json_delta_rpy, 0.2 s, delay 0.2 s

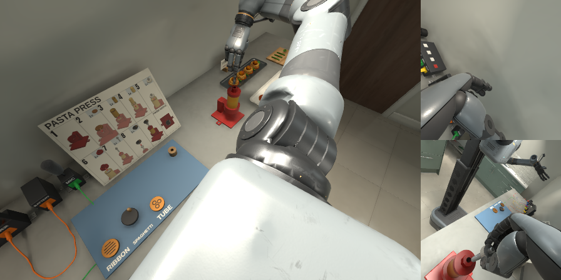R 353 -631 289, 1 1 -100, -10 100 0, 19, tips 18 27 123, 25 64 125, 6 61 125, -14 43 56. L 475 281 495, 50 -87 4, -82 -45 36, 96, tips 17 13 122, 29 -106 123, 6 -107 125, -18 -107 121. Base. Head -56 55. Camera 90 -60 681, 32 -47 -82, -83 -56 0

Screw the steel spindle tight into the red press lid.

{"right": {"position": {"x": -2.0, "y": 0.5, "z": -4.8}, "grip": 0.04}}
